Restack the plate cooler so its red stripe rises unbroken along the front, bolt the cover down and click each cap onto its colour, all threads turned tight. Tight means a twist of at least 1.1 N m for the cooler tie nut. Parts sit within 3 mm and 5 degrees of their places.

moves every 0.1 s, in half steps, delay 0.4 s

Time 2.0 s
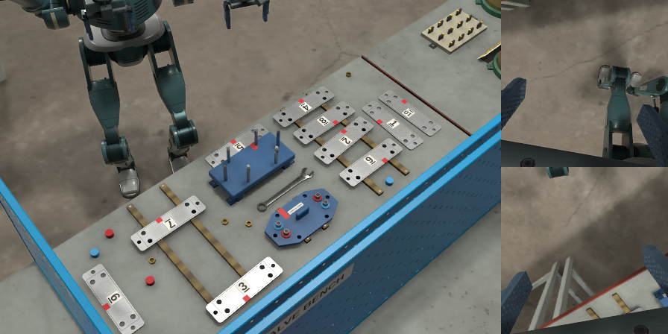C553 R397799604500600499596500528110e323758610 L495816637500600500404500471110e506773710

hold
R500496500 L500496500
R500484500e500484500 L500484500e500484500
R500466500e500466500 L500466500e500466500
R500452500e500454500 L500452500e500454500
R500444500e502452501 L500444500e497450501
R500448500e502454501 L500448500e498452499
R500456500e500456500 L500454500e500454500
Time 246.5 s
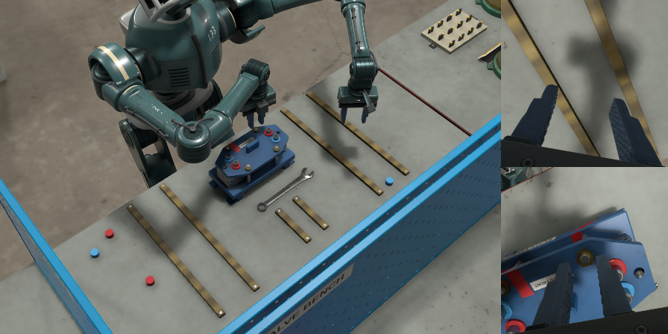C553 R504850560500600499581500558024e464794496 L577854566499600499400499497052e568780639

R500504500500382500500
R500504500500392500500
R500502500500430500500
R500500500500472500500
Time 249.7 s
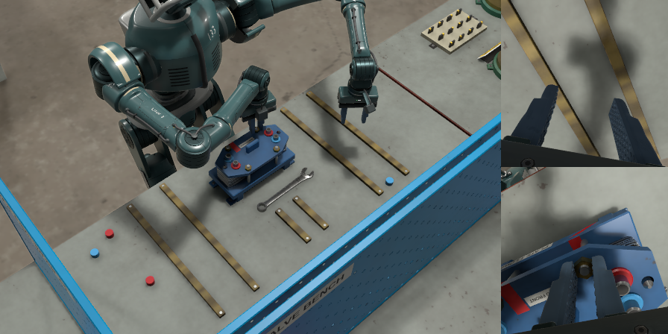C553 R504856559500600499593500536017e463800497 L577854566499600499400499497052e568780639

R500500500500614500500e499522504
R500500500500612500500
R500500500500614500500
R500500500500614500500
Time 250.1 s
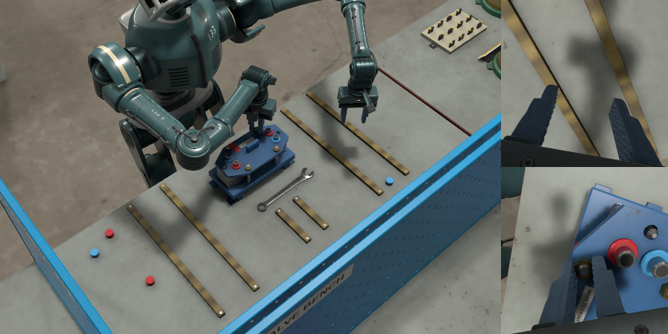C553 R504856559500600499590499457017e463802497 L577854566499600499400499497052e568780639

R502500501500614500500
R502500501501612498500
R502500501501612498500
R500500500500614500500
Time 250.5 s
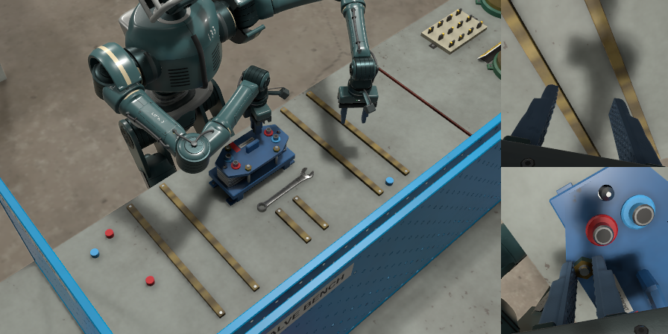C553 R504857559500600499532499405017e462806497 L577854566499600499400499497052e568780639

R500500500500614500500e500500500
R500500500500612500500
R502500501500612500500
R502500501501614498500
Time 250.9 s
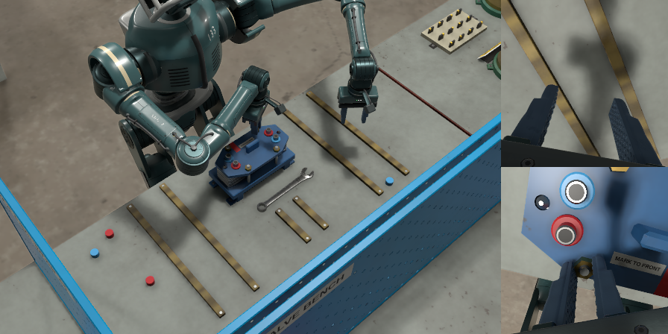C553 R504857559500600499454499411017e462810498 L577854566499600499400499497052e568780639

R502500501501614498500
R502498501500606500500
R502498501500568500500
R502498501501528498500
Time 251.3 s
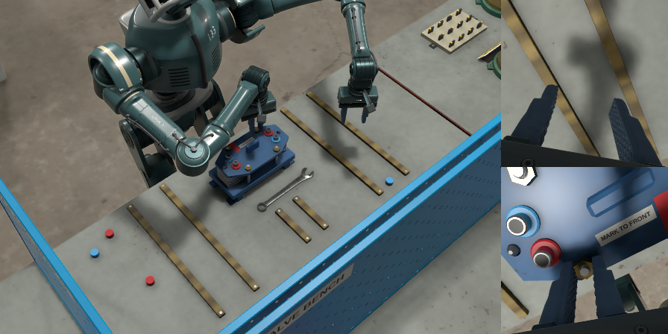C553 R504857559500600499404500472017e462812499 L577854566499600499400499497052e568780639

hold
hold
R502498501500500500510
R502498501500500500508
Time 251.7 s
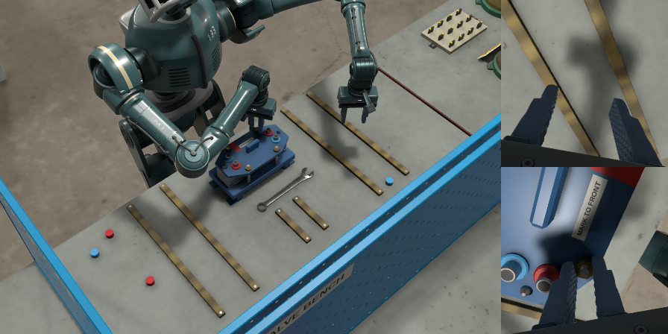C553 R504857559500600499405500531017e461816500 L577854566499600499400499497052e568780639

R500498500
hold
R498500499500492500500
R500498500500454500500
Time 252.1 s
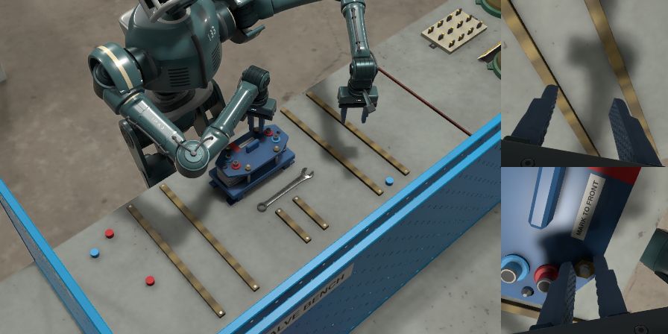C553 R504857560500600499405501532024e461816500 L577854566499600499400499497052e568780639

R500496500500414500500
R500496500500392500500
R500496500500386500500
R500496500500386500500
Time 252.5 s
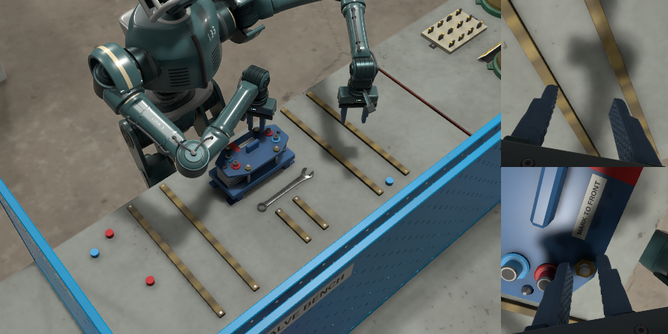C553 R504856559500600499404501527025e461815500 L577854566499600499400499497052e568780639

R498498499500386500500
R500498500500388500500
R500498500500388500500
R500500500500388500500
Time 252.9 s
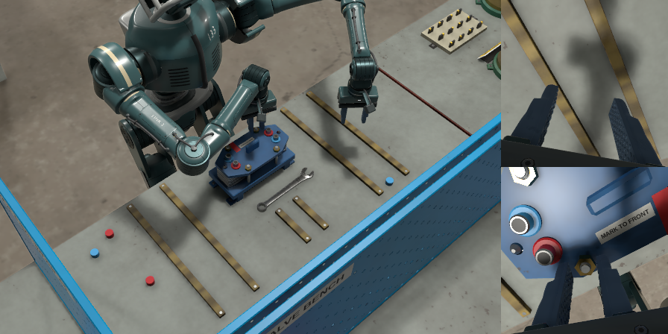C553 R504855560500600499412500453025e462811498 L577854566499600499400499497052e568780639

R498500499500388500500
R500500500500388500500
R500500500500386500500
R500500500500386500500
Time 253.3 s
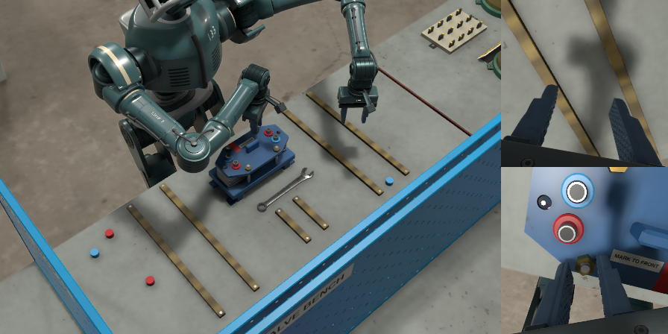C553 R504855560500600499472499404025e463806498 L577854566499600499400499497052e568780639

R500500500500388500500
R500500500500388500500
R500500500500388500500
R500500500500388500500
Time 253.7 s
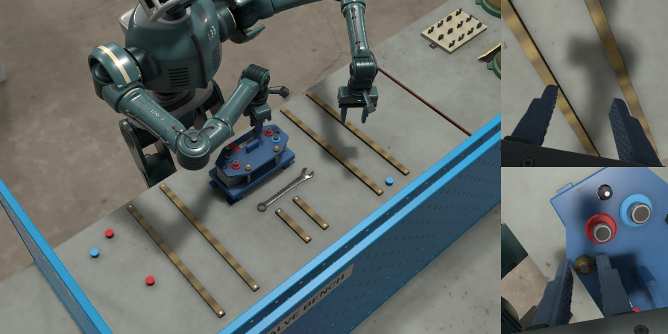C553 R504855559500600499550499413025e463802497 L577854566499600499400499497052e568780639

R500500500500386500500
R500500500500386500500
R500502500500386500500
R500502500500388500500
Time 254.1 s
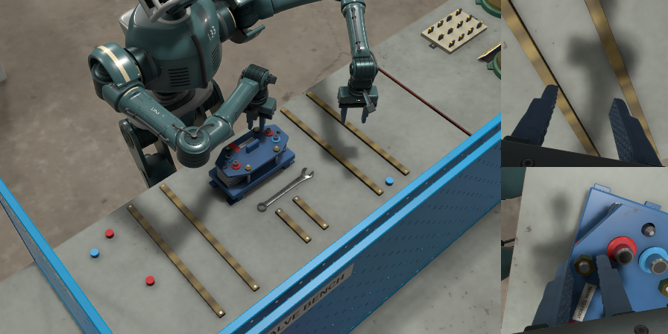C553 R504855559500600499597499476025e463799497 L577854566499600499400499497052e568780639

R500504500500388500500
R500504500500386500500
R500504500500386500500
R500504500500386500500
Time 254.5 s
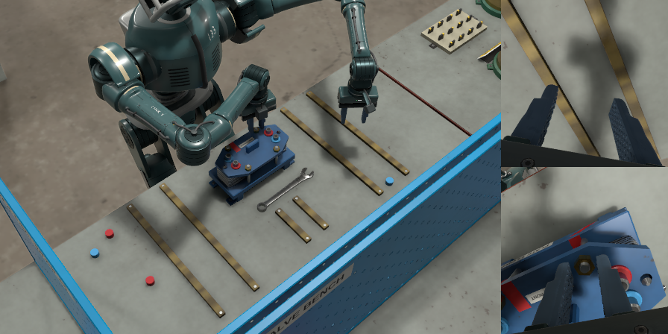C553 R504855559500600499585500553025e463797497 L577854566499600499400499497052e568780639

R500504500500396500500
R500502500500432500500
hold
hold
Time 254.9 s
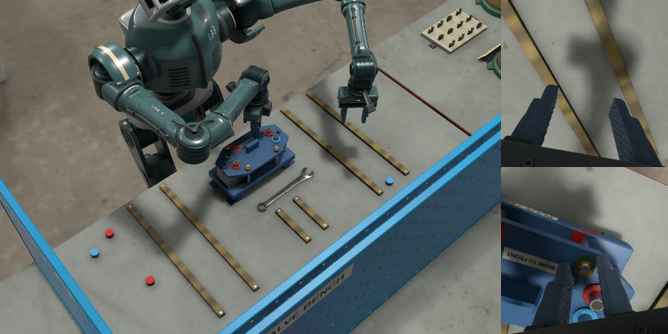C553 R504856559501600499520501598025e464795497 L577854566499600499400499497052e568780639

R500500500498500499475
hold
R500500500500500500500
hold
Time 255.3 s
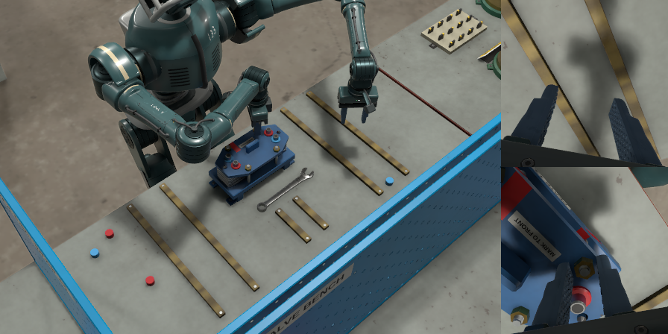C553 R504857559500600500480501598025e464795497 L577854566499600499400499497052e568780639

R500500500500508500500
R500500500500544500500e498508499
R500500500500586500500
R500500500500610500500
